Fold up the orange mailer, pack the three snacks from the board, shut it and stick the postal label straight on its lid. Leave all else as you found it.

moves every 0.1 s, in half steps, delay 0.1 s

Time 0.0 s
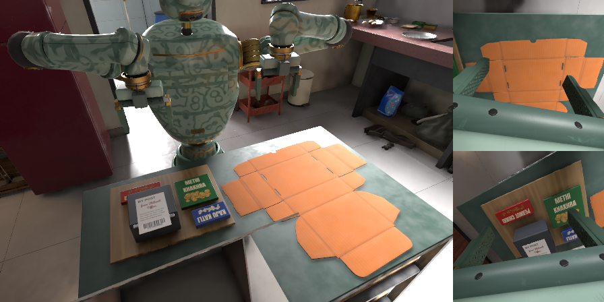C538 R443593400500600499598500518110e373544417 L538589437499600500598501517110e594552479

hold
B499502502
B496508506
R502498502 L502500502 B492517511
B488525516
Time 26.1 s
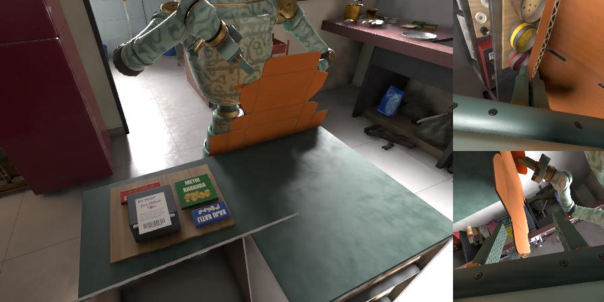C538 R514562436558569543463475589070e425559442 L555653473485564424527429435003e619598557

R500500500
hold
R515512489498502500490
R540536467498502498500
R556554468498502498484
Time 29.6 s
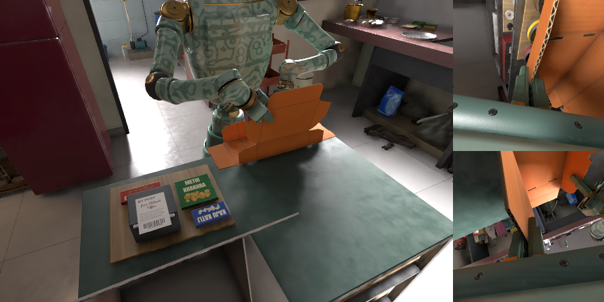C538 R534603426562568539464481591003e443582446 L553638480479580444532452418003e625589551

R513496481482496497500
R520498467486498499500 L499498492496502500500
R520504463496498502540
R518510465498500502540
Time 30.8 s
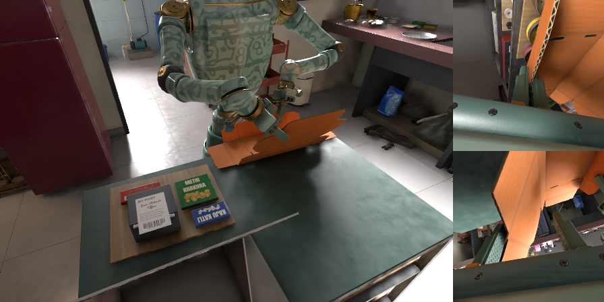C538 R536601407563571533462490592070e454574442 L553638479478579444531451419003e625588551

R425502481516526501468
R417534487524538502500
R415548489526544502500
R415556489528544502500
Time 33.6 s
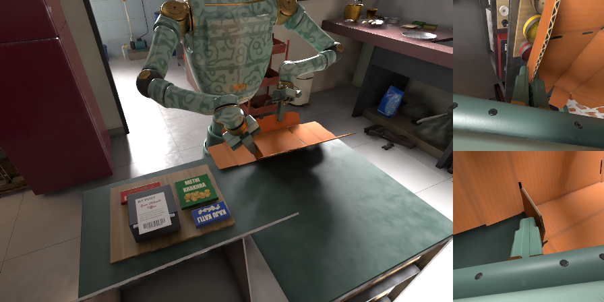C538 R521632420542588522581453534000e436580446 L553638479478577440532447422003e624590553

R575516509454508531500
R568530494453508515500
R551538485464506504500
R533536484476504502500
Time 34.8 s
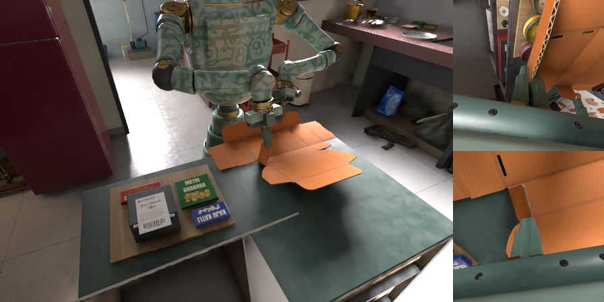C538 R533624417516596479592493538000e452571441 L553638479479577440532447421003e624590553

R480524465482502505500
R486526495492500503500
R489516519
R486500529500500502500
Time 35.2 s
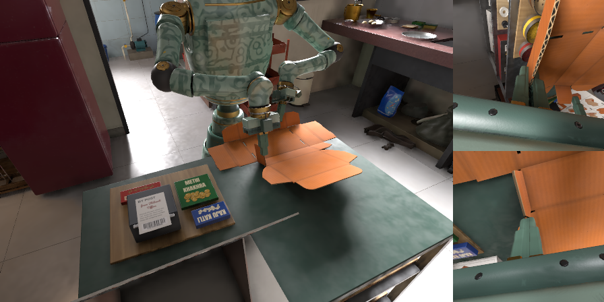C538 R529628411513594469593499537000e451572441 L553638479479577440532447421003e624590553

R484492535 L498498500
R486492537502500502500
R486496537
R484498537504500502500
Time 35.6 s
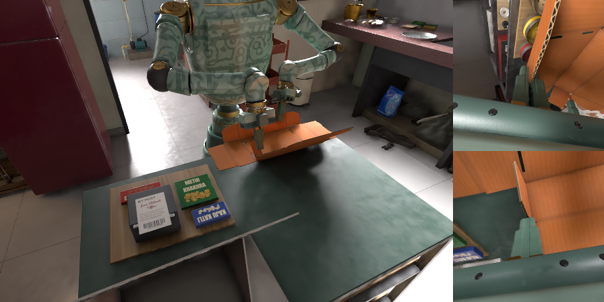C538 R526627418512594469593500537000e447572441 L553638479479577440532447421003e624590553

R485504539
R485508539
R485510539
R484512537
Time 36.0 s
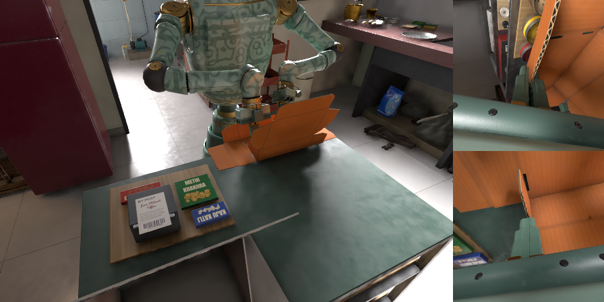C538 R523627426512595470593500537000e444572441 L553638479479577440532447421003e624590553

R490510525
hold
hold
R500500500
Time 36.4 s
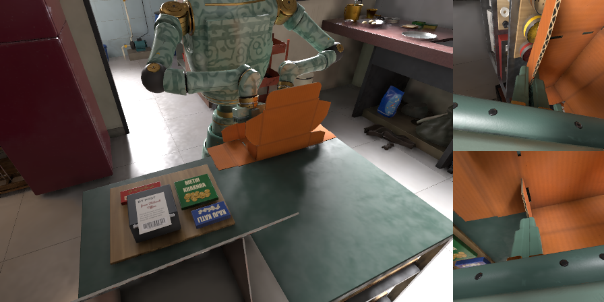C538 R521629430512595471593500537000e442573442 L553638479479577440531448421003e624589553

hold
R500504500
R500508500
R500510500
hold
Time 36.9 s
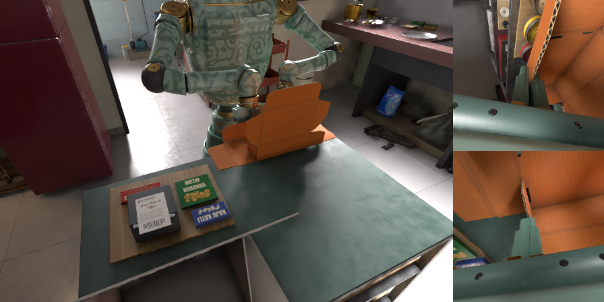C538 R521629430512595471593500537000e443573442 L553638479479577440531447421003e624589553

R500510498
hold
hold
L500498500498498502519
R500510498
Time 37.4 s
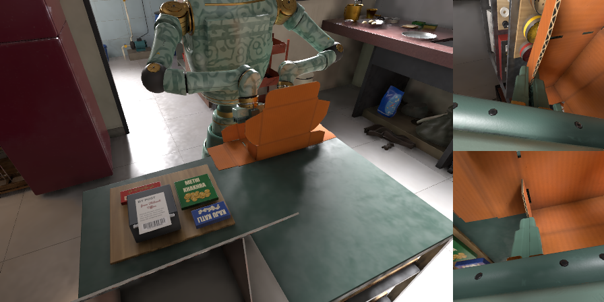C538 R521629430512595471593500537000e443574442 L553638479479577440531447421004e624590553

hold
L502500498500500500500
L504490506514506501500
L509472521540516505500e531442456
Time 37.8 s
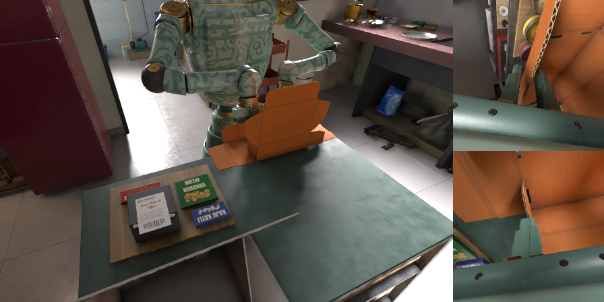C538 R521629430512595471593500538000e443574442 L553638479478577440532448421022e624590553

L516458531553522511500
R500512496 L534452526537518516503
L551454511511506519500
R500510496 L569468483483488513500
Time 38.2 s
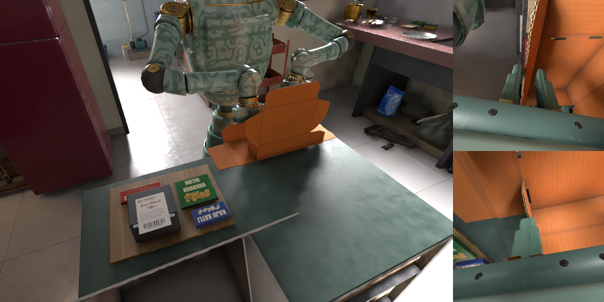C538 R521629430512595471593500538000e443574442 L558629485466587465525473407022e632576548

L583484458473478510500
L589494452489486513500
L591496450509498519500
L591492446520504525500
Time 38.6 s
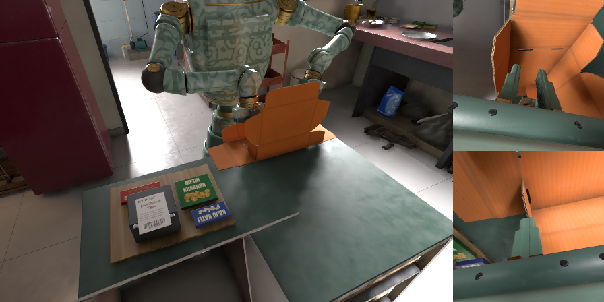C538 R521629430512595471593500538000e442574442 L575626477462580453537467413025e636568561

L591490446522506527500
L589488448522506527500
L575490455518504523500
L540492473509502515500
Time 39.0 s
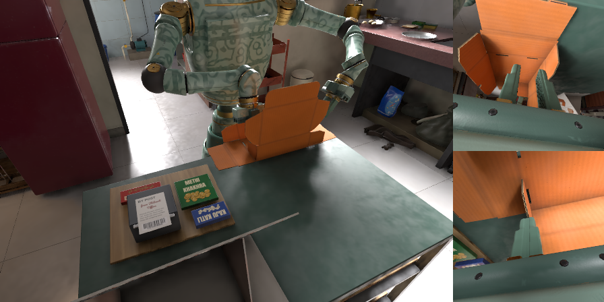C538 R521629430512595471593500538000e442574442 L594623466446577467538487408025e636565555

L511498491
hold
hold
L511524457504502506475
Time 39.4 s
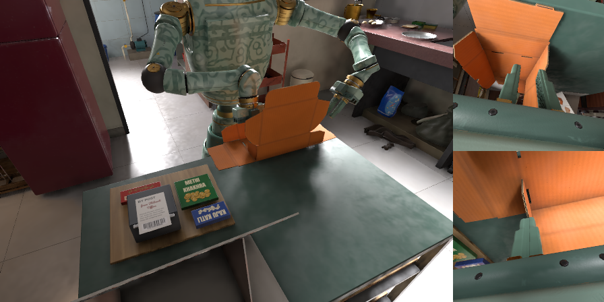C538 R521629430512595471593500538000e442574442 L598623464442576469538491408025e636566551

R500512498 L519546417509502511500
L512558401509502513500
L494556412507502512500
L458550441502500506500
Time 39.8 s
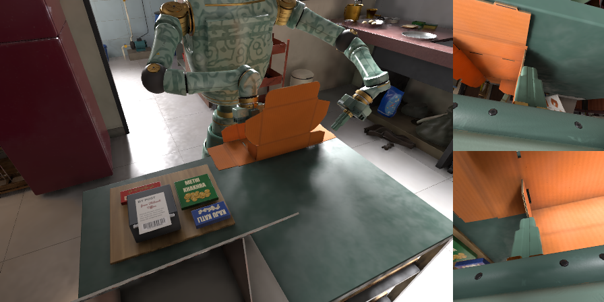C538 R521629430512595471593500537000e442574442 L600632448436572474536499407000e629573535

R500510496 L428544471496498494500
L437532514483498479500e517506541
L461516547470496466500
L472504556467494460500
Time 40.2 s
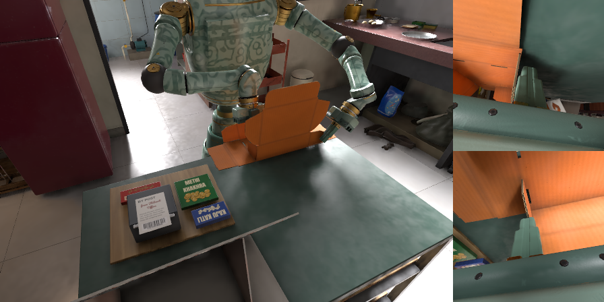C538 R521629430512595471593500538000e443574442 L589640445442575469536490407000e624578529

L467500544469494462500e532472560
R500512498 L460498531471494462500e516486537
L451498519473492462500e496524526
L445500510475488462500e475562516
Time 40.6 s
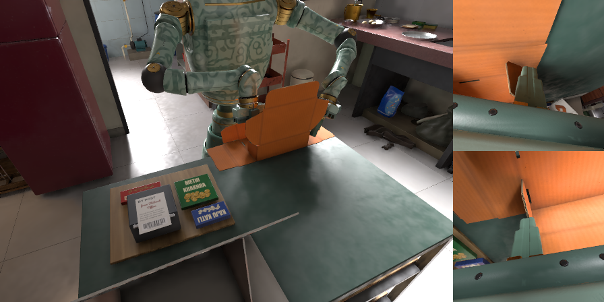C538 R521629430512595471593500538000e443574442 L581640454466579450533460414000e631574543

L439498490479482459500e455578483
L429498461487478459500e430580434
L432496438494478464500
L454498435500482474500
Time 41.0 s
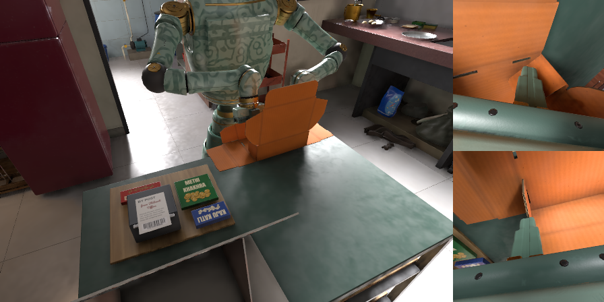C538 R522629430512595471593500538000e443574442 L570640453491578439530443423000e623587539

L479500451503488484500
L494500474
R498510498 L502492504502500500500
L509478540504502506500
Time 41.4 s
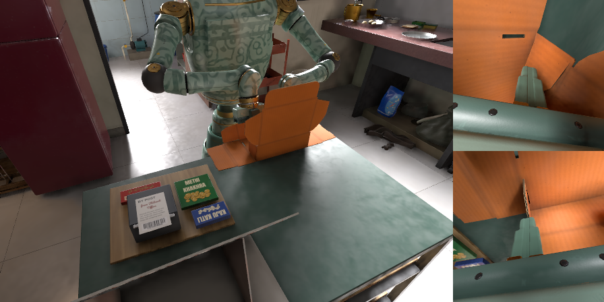C538 R522629430512595471593500537000e443574442 L563639443506579439529440425000e612593527

L518462567510504507500
L529446582517504511500
R498512498 L532438588523502511500
L522440597529498508500
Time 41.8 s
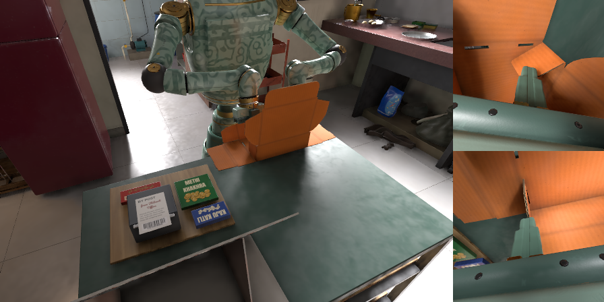C538 R522629430512595471593500538000e443574442 L567630457499584446531448420000e620588534

L509456606536498506500
L495486609546498503500
L487516609552500503500
L483542607552500501500
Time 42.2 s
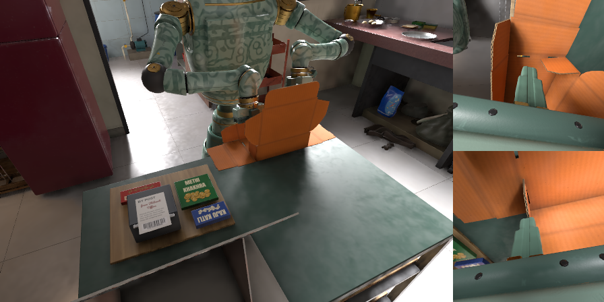C538 R522629430512595471593500538000e442574442 L568624480497595470534472410000e628578539

L489562583534500500500
L501580540500498498500
L518570493474498496500
L535532456464500494500
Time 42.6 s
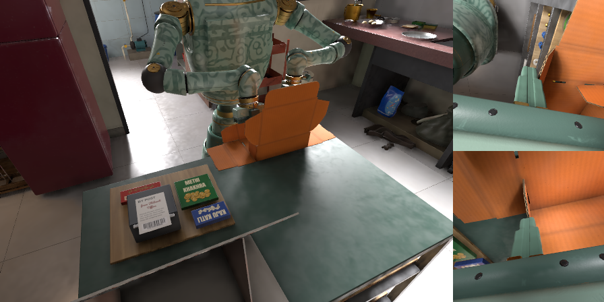C538 R522629430512595471593500538000e443574442 L567635493497599485534487407000e628581543

L533492428468500494500
L508468411
L466466412
L425478429e453520399
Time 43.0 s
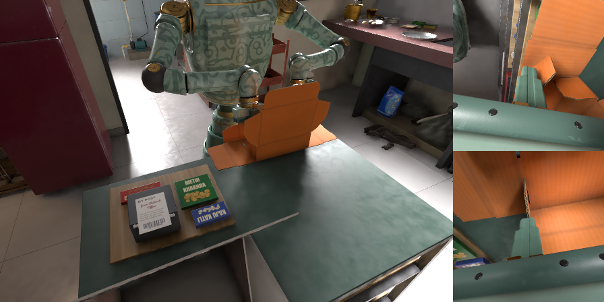C538 R521629430512595470593500537000e442574442 L571636478500594465534467412000e627583546

L407500462498500500500
L410520500
R500510498 L431528523
L458522525
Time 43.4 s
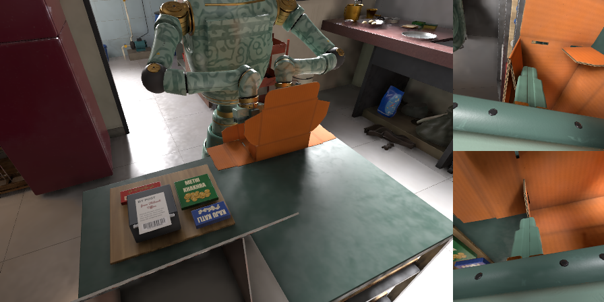C538 R521629430512595471593500537000e443574442 L553637473500594465534467412000e617589529

L485508515
L506486502
L529460490
L553430487
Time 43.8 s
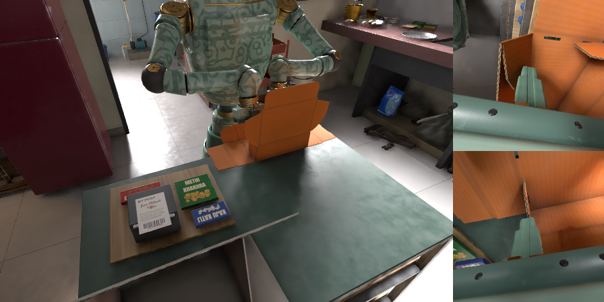C538 R521629430512595471593500538000e443574442 L551636475500594465534467412000e614592529

R500512498 L562420492506498500520
L556430502518498501500
L538454504534498500500
L520478497550496499500
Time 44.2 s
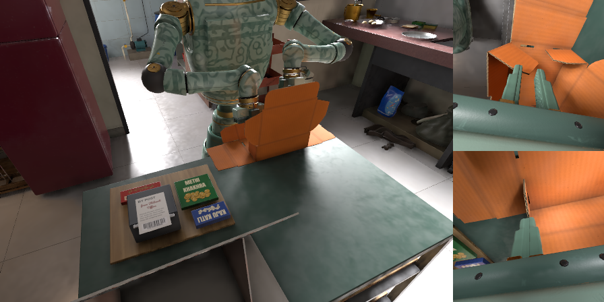C538 R521629430512595471593500538000e443574442 L563621475500596472535474410020e623580529

L506492494550496499500
L502496494530498500500
hold
hold
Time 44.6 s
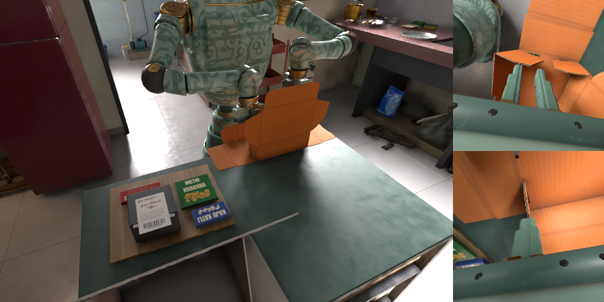C538 R521629430512595471593500538000e443574442 L564619474501600499536498407020e621571519

R500510500
hold
R500512500
L500506500
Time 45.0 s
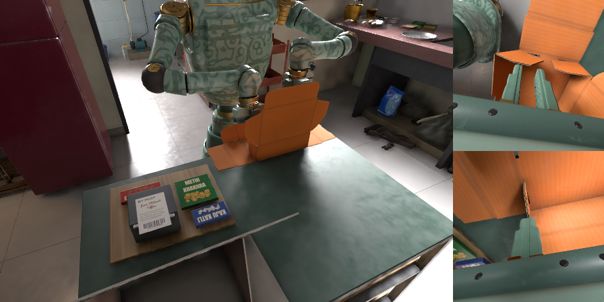C538 R521629430512595471593500537000e443574442 L564619474501600499536498407020e621571518

L498522500
L496532500
L500528496
L503520488
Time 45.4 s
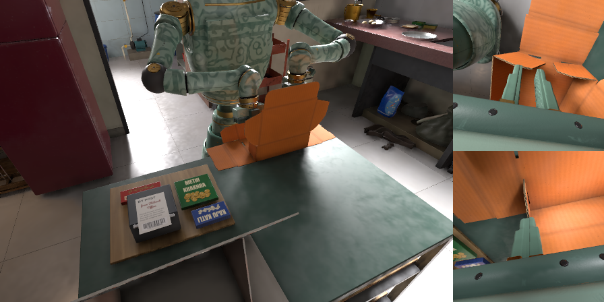C538 R521629430512595471593500537000e443574442 L564624474501600499536499407020e620574519

L509514477
L510510473
L512512471
L512516471
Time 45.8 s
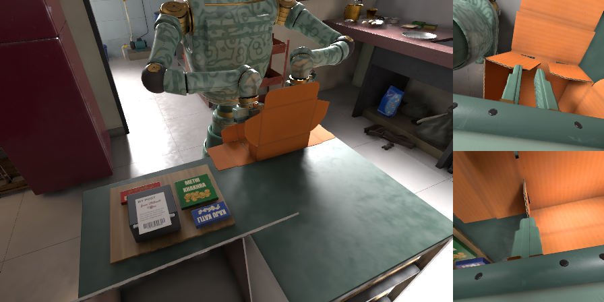C538 R521629430512595471593500537000e443574442 L566626469501600499536498407020e619575519

L512518469
L512520469500502500500
L512522469
L510520475
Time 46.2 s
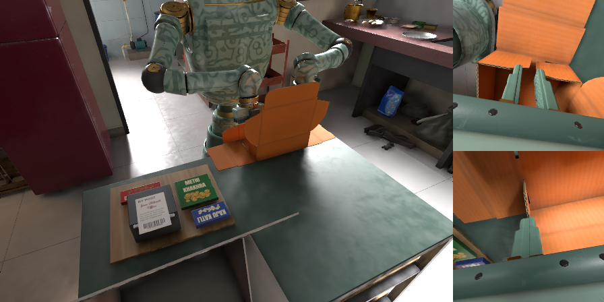C538 R521629430512595471593500537000e443574442 L568629463501600499536499407020e617577517

L505512486
hold
hold
hold
L502508500
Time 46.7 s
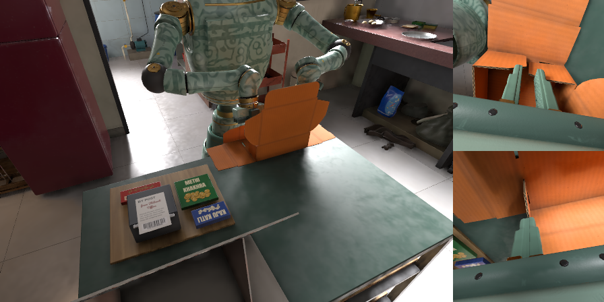C538 R521629430512595470593500537000e443574442 L569631460501600499536498407020e616578516

L502514500
L502518500
L502520500
L502522500
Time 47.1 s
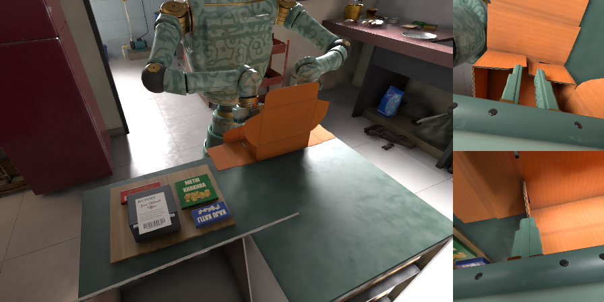C538 R521629430512595470593500537000e443574442 L569631460501600498536498407021e616578516

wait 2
R504510502
R508504503 L502522500
R512484505502500498500
R515458511498500494500
R518430527481502485500
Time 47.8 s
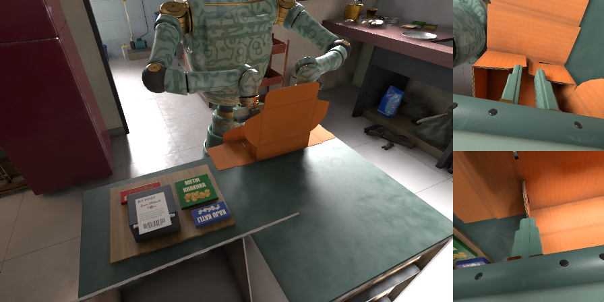C538 R522628431512595471593500537000e444573442 L569631460501600498536498407021e616578516

R525418542466504474500
R552418529454504469500
R578424501450504469500
R584446462460504477500
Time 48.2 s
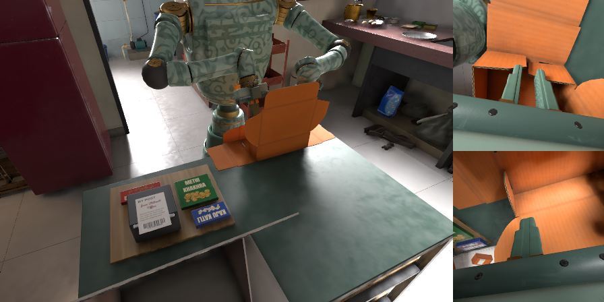C538 R528612437525583451593493536000e446570440 L569631460501600498536498407020e616578516

R570468431475502486500 L502524500
R549492419488502493500
R535508422e510490497
R528522430e506492498 L502522500
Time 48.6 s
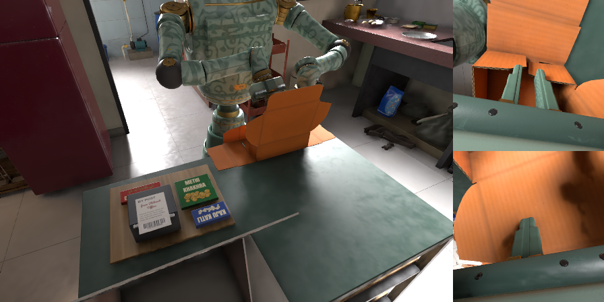C538 R542605427533568435593490536000e455570440 L569631460501600498536498407020e616578516

R522526440
R515522461
R505510484
R488488527
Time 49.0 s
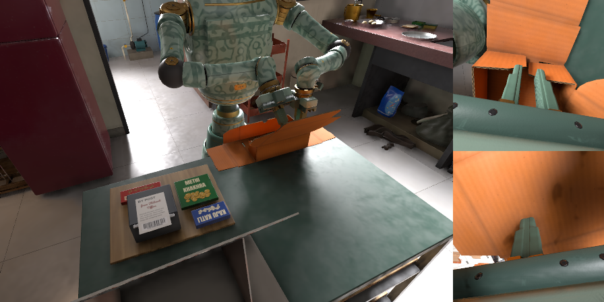C538 R546608416533568434593490536000e457569440 L569631460501600498536498407020e616578516

R472472566
R460476591504498500500e484502499
R448492594508498503500e478504499
R425514579525498508500e452500499
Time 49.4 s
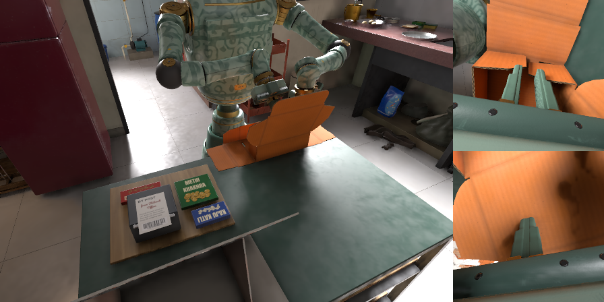C538 R542605428534568435593489536000e454570440 L569631460501600498536498407020e616579516

R404530558543496513500
R391542545553494517500
R390548539557494518500
R404554534561492520500
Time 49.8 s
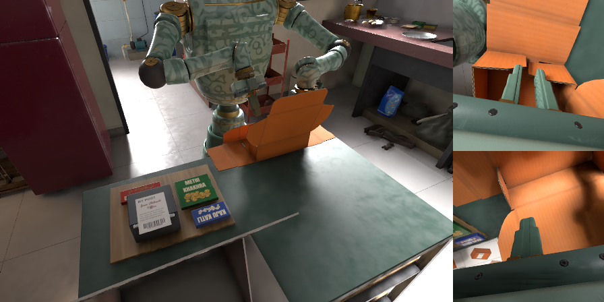C538 R523609442530584455592487536000e439569441 L569631460501600498535498407020e616579516

R422556529561492518500
R455538517541494509500
hold
R500502498504500502500
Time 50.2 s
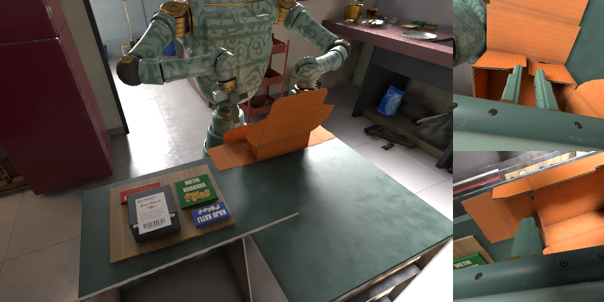C538 R507619448522597490592483536000e423568444 L569631460501600498535498407020e616579517

hold
hold
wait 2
R502504498
R502504496
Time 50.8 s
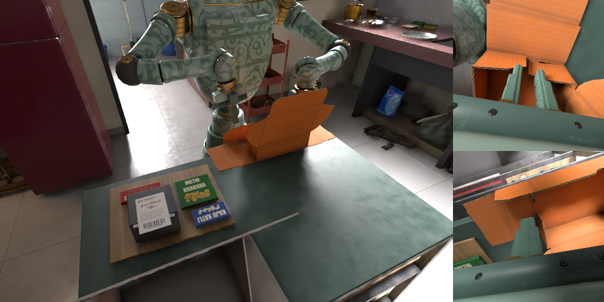C538 R507619448521597492592483536000e423568444 L569631460501600498535498407020e616578516

hold
hold
hold
R480514533512498507500
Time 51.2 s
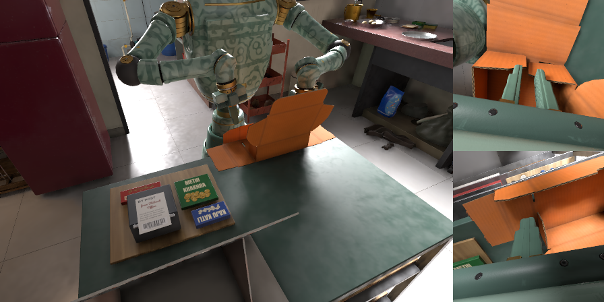C538 R507620447521597492592483536000e423568445 L569631460501600498535498407020e616578516

R458530567525494514500
R457550575525494514500
R470564556517496511500
R485574513
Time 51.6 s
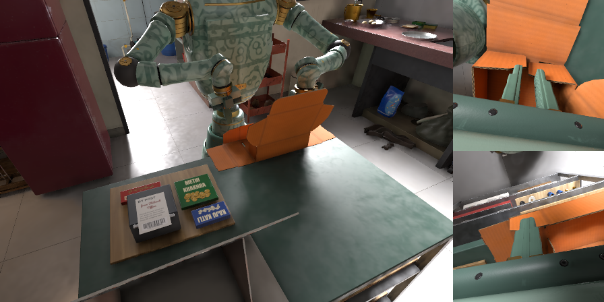C538 R500627460514599505592485536000e421570446 L569631460501600498535498407020e616579516

R502570466
R528544430
R555516418
R584500442500500500500
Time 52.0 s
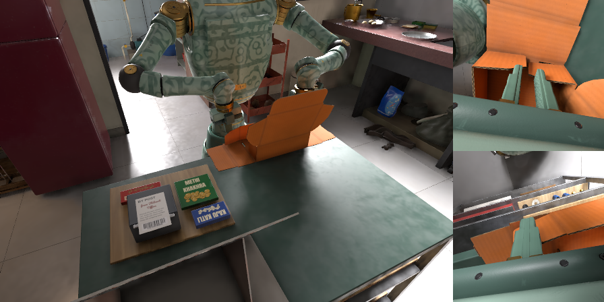C538 R502639452512599508592486536000e422576448 L569631460501600498536498407020e616579516

R601498483
R592498528
R572500557
R540502558
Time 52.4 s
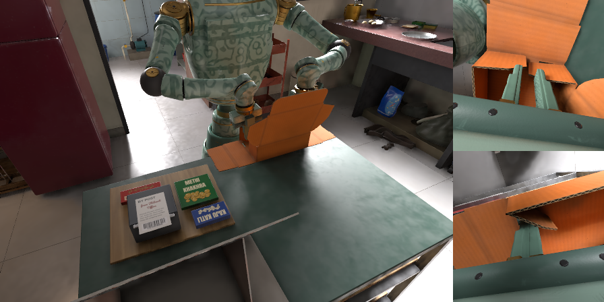C538 R519638449511599508592487536000e440577444 L569631460501600498536498407020e616578516

R517502539
R503498516
R498492498
R488474471
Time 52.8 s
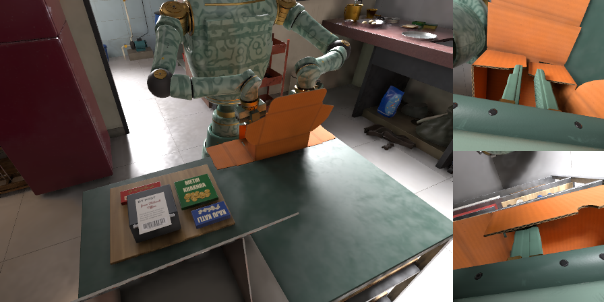C538 R524638458512599507592486536000e446579444 L569632460501600498535498406020e616578516

R476454445
R456440437500502496500e443464492
R436440444499502490500
R414460466496504476500
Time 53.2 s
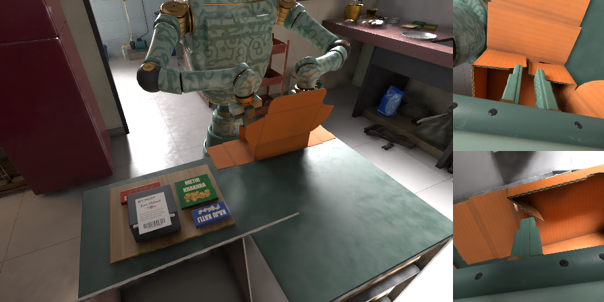C538 R517628448514599507592484536000e439573442 L569632460500600498535498406020e615579516

R399480481496506462500
R391500489495506456500 L502522502
R393512489497506456500
R399532485504504462500
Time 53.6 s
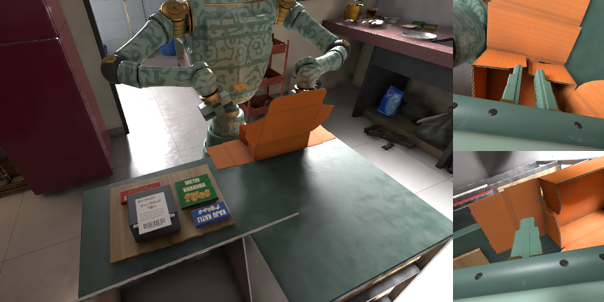C538 R496624444540592503586462533000e408570453 L569632460501600498535498406020e616579516

R404550478508502467500
R406560472512500469500
R412556472510500473500
R443536480505502484500
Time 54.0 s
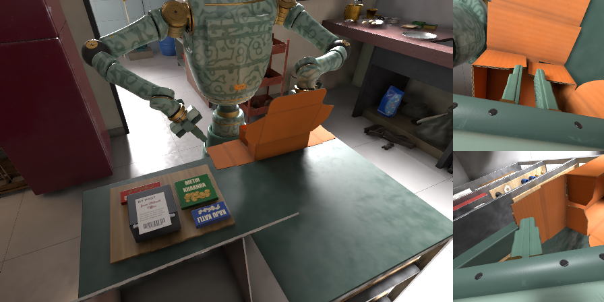C538 R476634439561579508575440529000e388562470 L569632460501600498535498406020e616579516

hold
R500502498
hold
hold
R502500500
